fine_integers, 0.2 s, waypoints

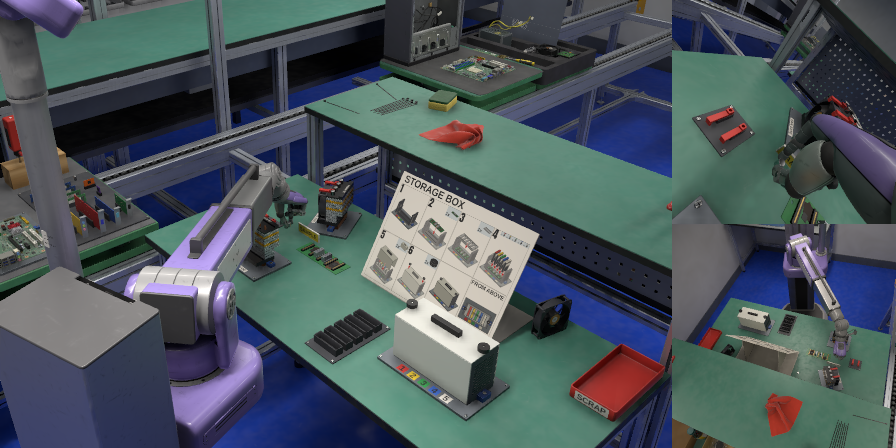R 784 297 53, 0 1 -100, 100 -1 0, 0, tips 15 39 121, 16 61 122, 6 33 77, -8 27 71, -16 30 59. Base. Camera -711 -797 1165, 73 45 -52, 53 -85 0
78378,29654,5307,-22257,-22098,-44,0,1533,3920,12103,1587,6141,12194,645,3288,7668,-813,2686,7051,-1645,3013,5923,0,0,0

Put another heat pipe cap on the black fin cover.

77083,29492,9144,-22510,-21837,-3,0,1613,4657,11823,1689,5388,12015,641,3274,7671,-816,2678,7050,-1641,3013,5919,0,-3,0
